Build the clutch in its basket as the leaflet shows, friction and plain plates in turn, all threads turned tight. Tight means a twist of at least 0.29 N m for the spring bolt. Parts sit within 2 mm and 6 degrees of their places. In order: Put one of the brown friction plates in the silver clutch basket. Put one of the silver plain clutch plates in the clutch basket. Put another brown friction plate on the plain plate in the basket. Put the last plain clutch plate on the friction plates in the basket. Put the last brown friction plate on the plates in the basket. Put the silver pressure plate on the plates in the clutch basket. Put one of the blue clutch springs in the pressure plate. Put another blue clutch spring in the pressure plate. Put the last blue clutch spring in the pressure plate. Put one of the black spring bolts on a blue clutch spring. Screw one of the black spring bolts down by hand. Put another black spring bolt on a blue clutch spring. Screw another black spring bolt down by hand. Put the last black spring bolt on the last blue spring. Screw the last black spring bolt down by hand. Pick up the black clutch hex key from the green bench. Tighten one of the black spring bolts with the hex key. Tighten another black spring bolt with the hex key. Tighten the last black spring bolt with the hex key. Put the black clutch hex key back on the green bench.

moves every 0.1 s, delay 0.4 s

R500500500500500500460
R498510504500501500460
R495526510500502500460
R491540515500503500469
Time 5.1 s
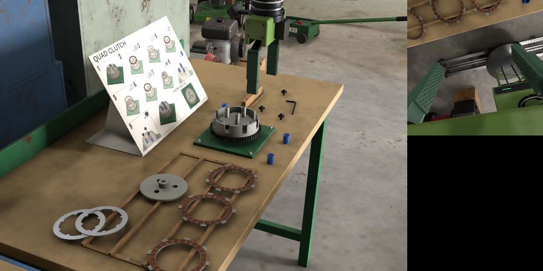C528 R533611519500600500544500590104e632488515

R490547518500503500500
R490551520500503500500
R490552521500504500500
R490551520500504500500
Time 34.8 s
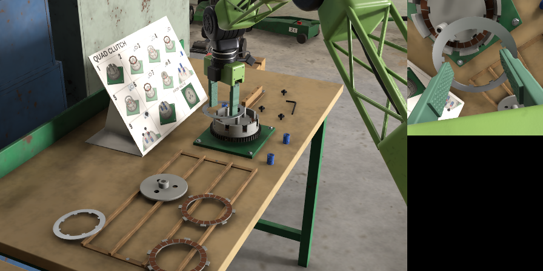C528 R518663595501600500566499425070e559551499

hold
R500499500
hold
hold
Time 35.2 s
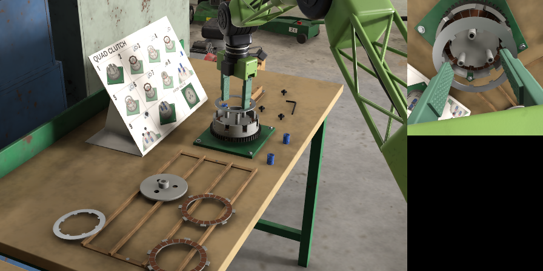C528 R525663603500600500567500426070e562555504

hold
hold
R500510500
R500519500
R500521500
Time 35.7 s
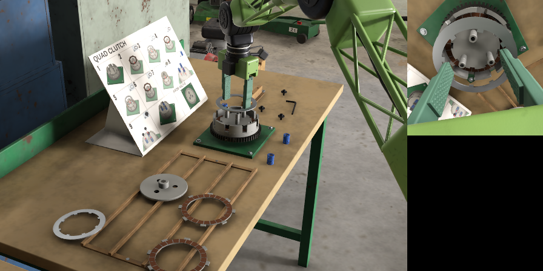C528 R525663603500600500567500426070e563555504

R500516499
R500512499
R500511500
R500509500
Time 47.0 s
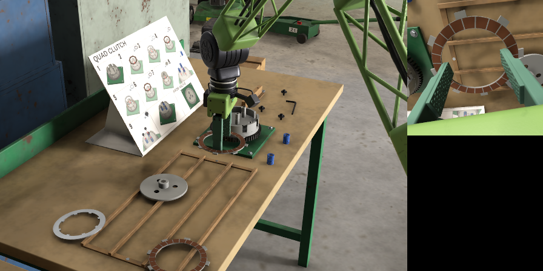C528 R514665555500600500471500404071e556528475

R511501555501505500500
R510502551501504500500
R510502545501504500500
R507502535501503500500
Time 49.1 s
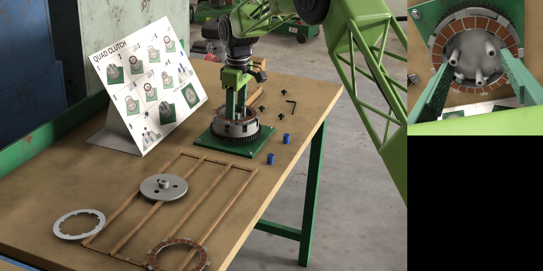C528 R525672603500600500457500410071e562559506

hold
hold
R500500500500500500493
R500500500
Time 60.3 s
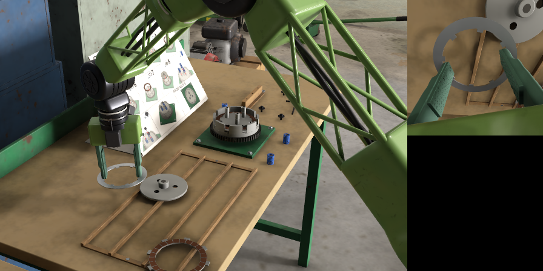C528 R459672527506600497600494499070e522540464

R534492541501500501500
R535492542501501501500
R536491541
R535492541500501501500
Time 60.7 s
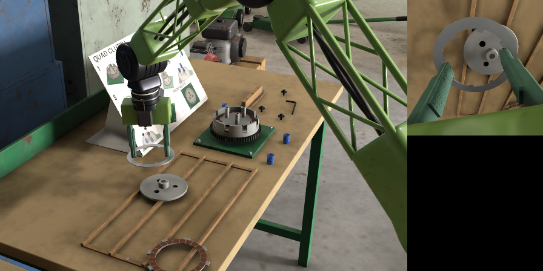C528 R474668545504600498600496498070e532540473

R535493542500501501500
R535493542501501501500
R535495541
R536498542501500501500
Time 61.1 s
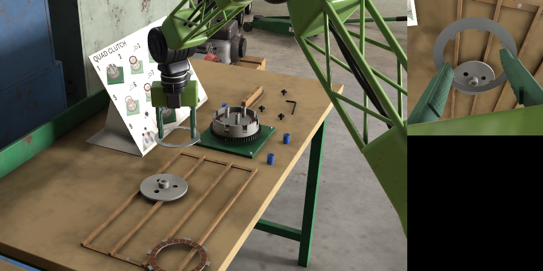C528 R489665562503600498600497497070e542541482

R536501542501501501500
R535501541
R532501539
R528502535501500501500
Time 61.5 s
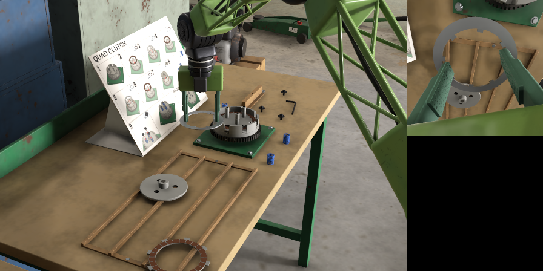C528 R505662580502600499600498496070e552546491

R522501526
R515500517
R508500509
hold
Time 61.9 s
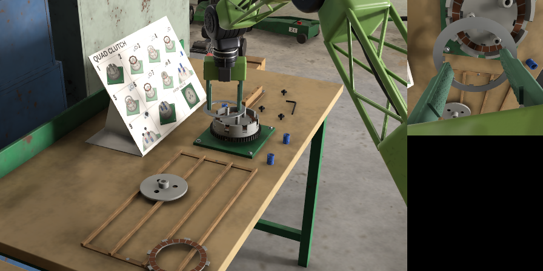C528 R518663595501600499600499495070e558551499

hold
hold
R500499500500501500500
R500501500
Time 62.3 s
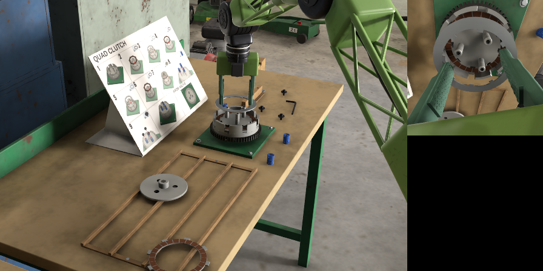C528 R525663603500600500600500495070e563555503

R500510500500500500500
R500518500
R500520500
R500516500
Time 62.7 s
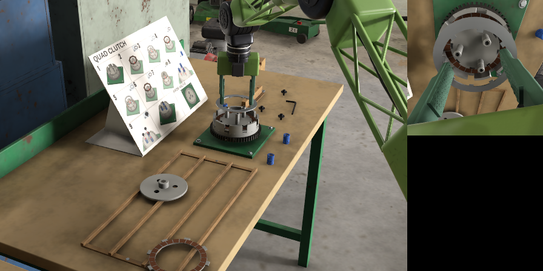C528 R525663603500600500600500495070e563555504

R500512500
R500510500
R500509500
R500508500
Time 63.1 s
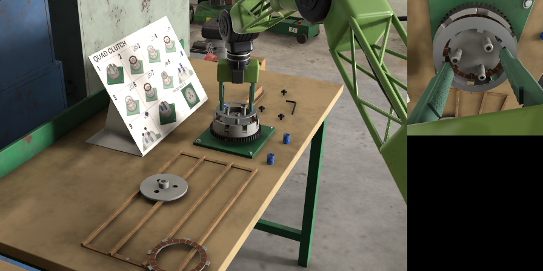C528 R525670603500600500600500495070e562558505

R500505500
hold
hold
R500500500500500500494
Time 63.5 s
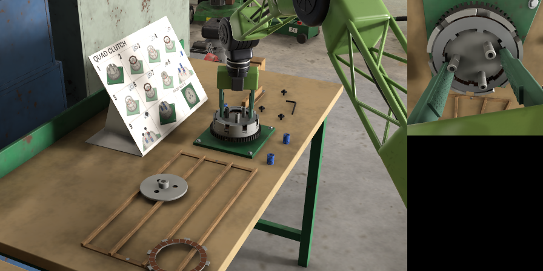C528 R525674603500600500600500495070e561559507

hold
hold
hold
R500498500
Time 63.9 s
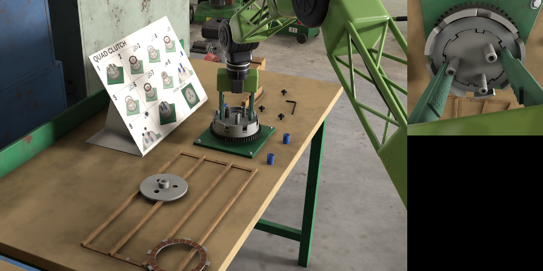C528 R525675603500600500600500495070e561560507

R500486500
R499473498500500500496
R497468488
R494472475
R491482460500499500500
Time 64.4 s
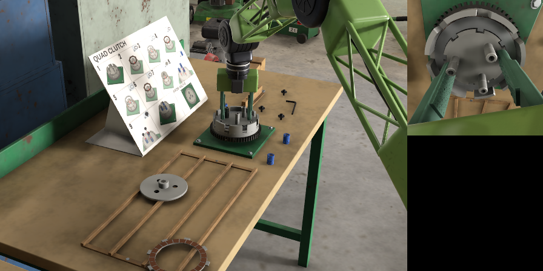C528 R525674603500600500600500495064e562559506

R488494451
R486501447
R487502446
R487504446
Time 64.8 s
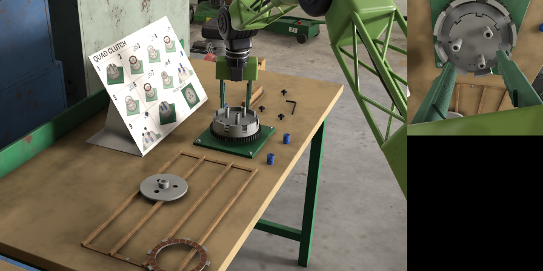C528 R523662596500600501600500495060e561547497

R487506447
R487507447499499500500
R487508447
R487508447
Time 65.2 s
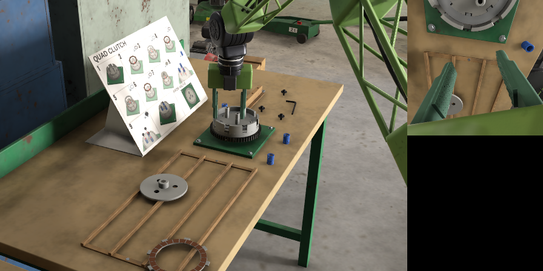C528 R517663574500600501600500496060e558535484

R487508447
R487508447
R487508447500499500500
R487508447
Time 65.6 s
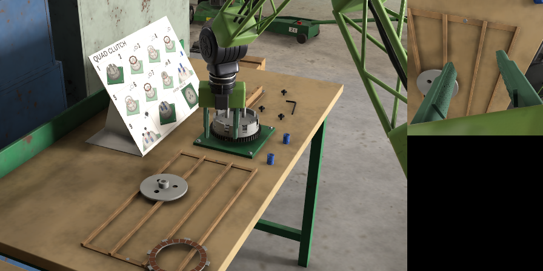C528 R512665554500600501600500496060e555529475

R487507447
R487507448
R487508447499499500500
R487508447
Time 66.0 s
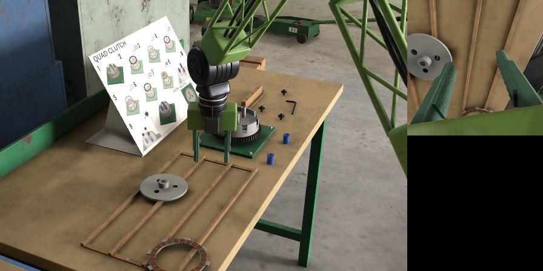C528 R506669531500600501600500497060e551522464

R487508447
R487508447
R487509448
R487508450500499500500
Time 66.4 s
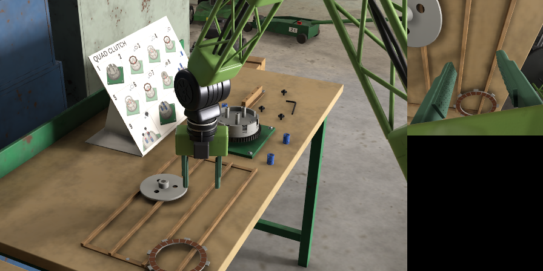C528 R500673509500600501600500498060e545518453

R488507454
R491505464
R494503475
R496503482
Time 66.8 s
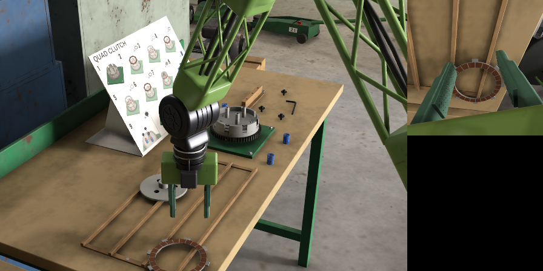C528 R494676486500600501600500498060e539515443

R497502486
R498501493
hold
hold
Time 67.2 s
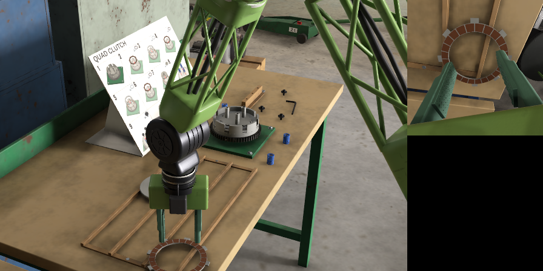C528 R490679469500600501600500499060e533514434

hold
hold
R500511503
R500521506
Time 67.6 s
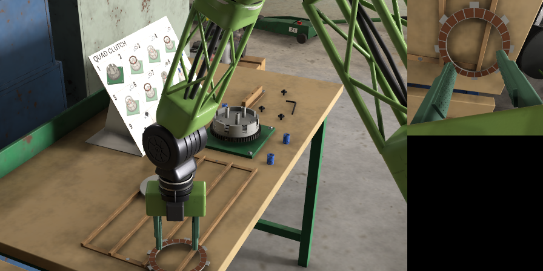C528 R489679467500600501600500499060e533514433

R500523506
R501516502
R500509501
R500504500500499500514
hold
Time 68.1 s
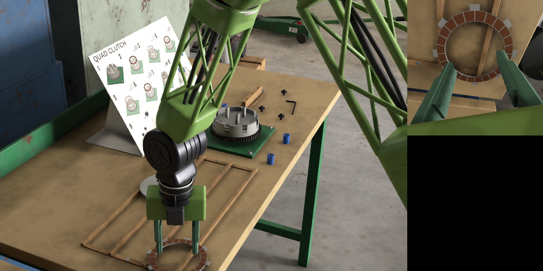C528 R489685468500600501600500499060e529518437

R500500500500500500500
hold
hold
hold
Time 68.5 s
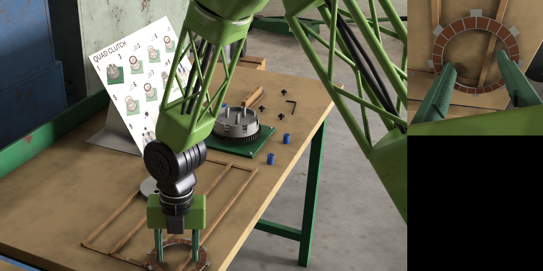C528 R489688468500600501600500500067e527520438

R500486500500502500500
R501472503500503500500
R505468516500506500500
R508475533500509500500
R511483546499510500500
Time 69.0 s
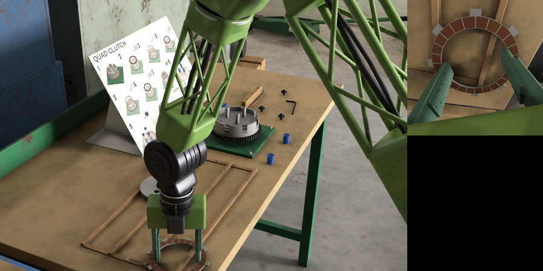C528 R489688469500600500600500499071e528518437

R513488551500510500500
R513493553500510500500
R513493552500510500500
R513492553500511500500
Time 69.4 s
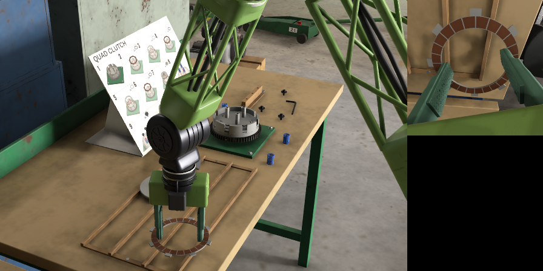C528 R492676478500600501599500489071e538514439

R513493553501511500500
R514493552501510500500
R513493552501510500500
R513492553500510500500
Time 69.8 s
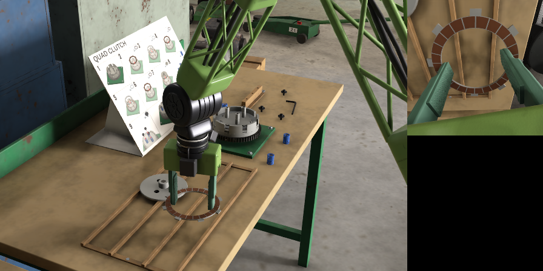C528 R498672500500600500597500474071e544516450

R513492553500510500500
R513493553501510500500
R513493552501510500500
R513492552500510500500
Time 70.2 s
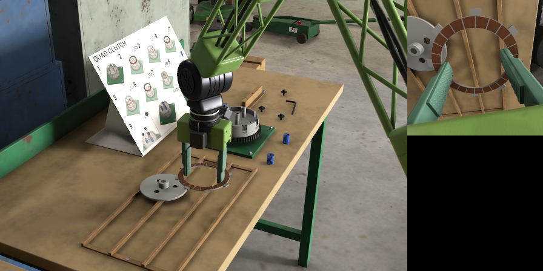C528 R504669523500600500591500459071e550520461

R513493553500511500500
R513493553501511500500
R513494552501510500500
R513496553501510500500
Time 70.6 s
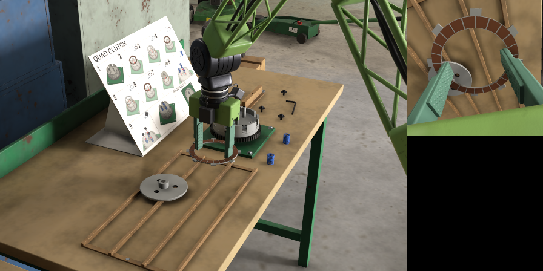C528 R509666542500600500585500448071e553525469

R513499553500510500500
R513500553500510500500
R513501552501510500500
R512502548501509500500
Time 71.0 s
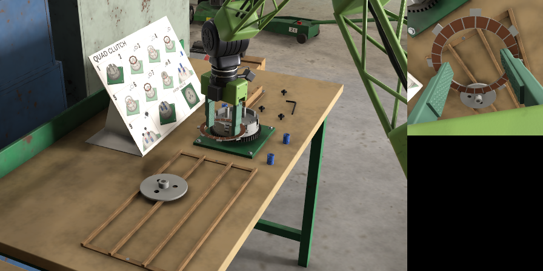C528 R515662568500600500575500434071e558535484

R511501543501509500500
R508501534500507500500
R506501523500504500500
R503501512501502500500
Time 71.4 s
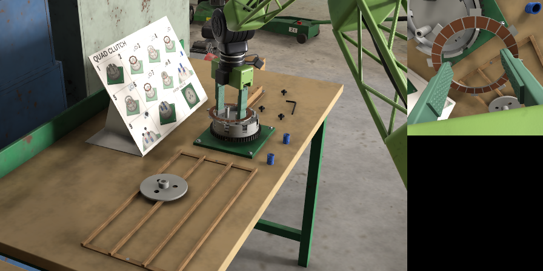C528 R521662588500600500565500424071e560544494

hold
hold
hold
hold
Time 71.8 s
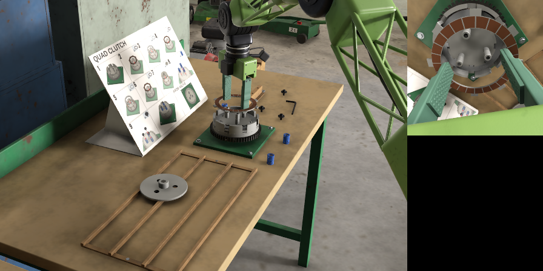C528 R525663602500600499557500418071e562554503

hold
hold
R500510500
R500519500
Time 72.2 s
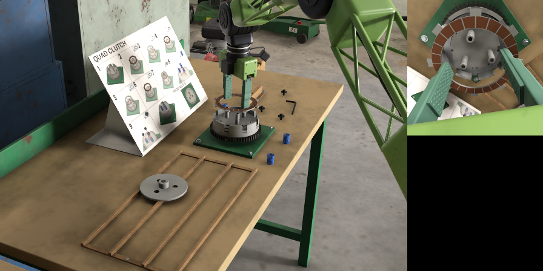C528 R525663603500600500557501418071e563555503

R500522500
R500516500
R500512500
R500511500
R500509500
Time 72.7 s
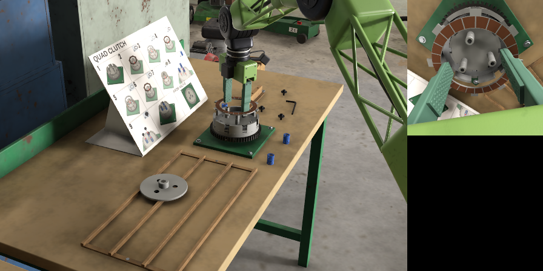C528 R525668603500600500557500418071e562557505

R500508500
hold
hold
hold
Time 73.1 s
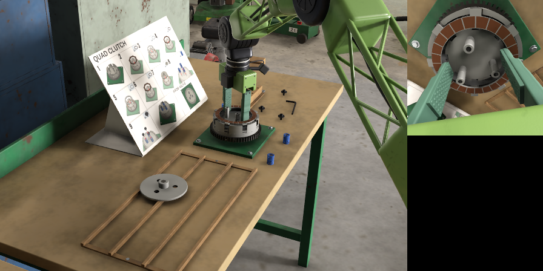C528 R525673603500600500557500418071e561559506

hold
R500500500500500500493
hold
hold
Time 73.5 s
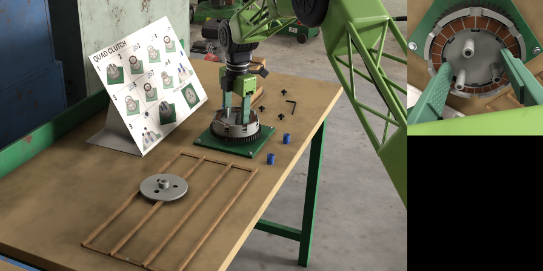C528 R525675603500600500557501418071e561559507

hold
R500498500
R500487500
R499474498500498500476
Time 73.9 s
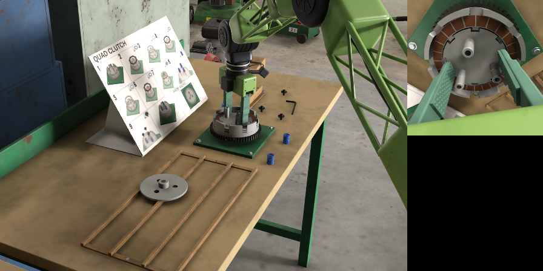C528 R525675603500600500557501418064e561559507

R494468490500491500500
R487471480500484500500
R479476463500478500500
R473491457500476500500
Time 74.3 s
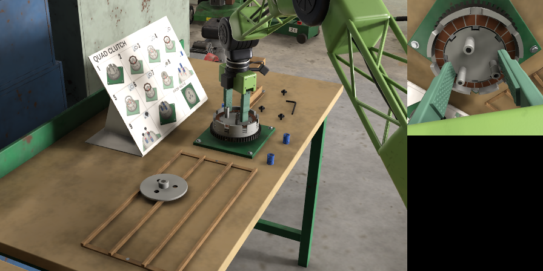C528 R525671603500600500557500418062e562559506

R470505455499475500500
R471504455499475500500
R472507456500476500500
R471512456500476500500
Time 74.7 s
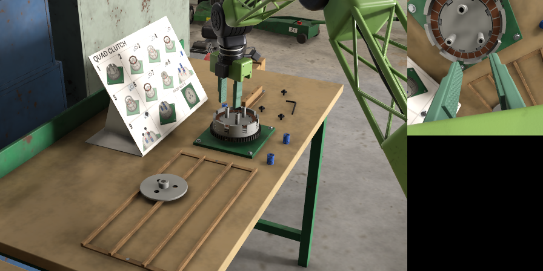C528 R518661593500600501576501435040e560549498

R472514456500475500500
R472514456499475500500
R472514456499476500500
R472515456500476500500
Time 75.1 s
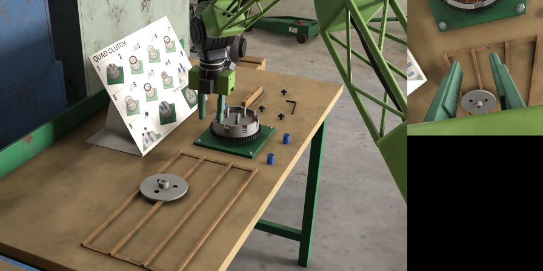C528 R504665572500600501596501470040e550540485

R472515456500476500500
R473514458500476500500
R476513463499479500500
R480510468499482500500
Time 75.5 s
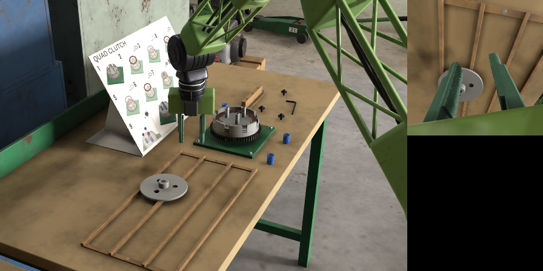C528 R491672553500600501600500507040e542537477

R485508477500487500500
R489505484500491500500
R495502492
hold
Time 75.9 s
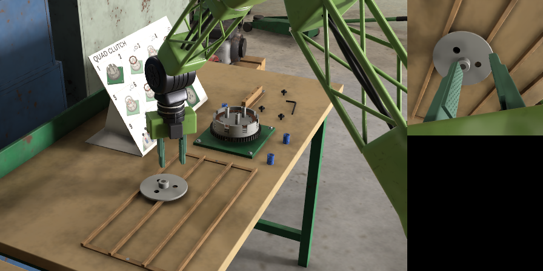C528 R482677538500600500594500535040e536536471

hold
hold
R498507504
R497514506
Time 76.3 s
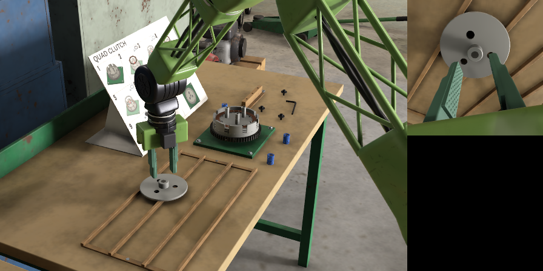C528 R478678533500600500589500545040e532536468

R497519505
R499516502
R500513501
R500509500
R500504499
